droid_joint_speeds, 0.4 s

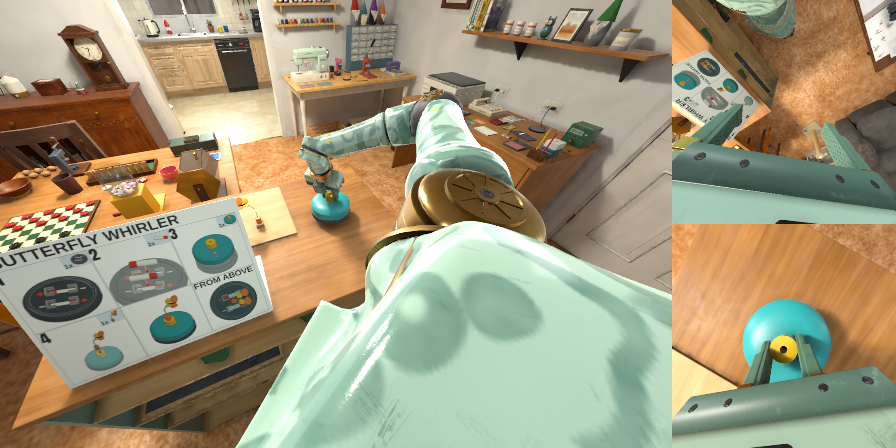R joints 101 83 -121 94 -137 84 83, 374 -601 91, -1 -35 -94, -100 -3 2, 32. L joints 167 45 -107 104 -92 139 -173, 286 218 569, 13 0 -99, -1 100 0, 110. Torso joints 396. Base. Head -63 46. Camera 84 -73 574, 32 -62 -72, -89 -45 0

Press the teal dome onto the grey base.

[-0.10, -0.06, -0.02, -0.07, 0.03, -0.13, 0.09, 0.80, 0.00, 0.00, 0.00, 0.00, 0.00, 0.00, 0.00, 0.00, 0.000, 0.000, 0.000, 0.000, 0.00, 0.00]
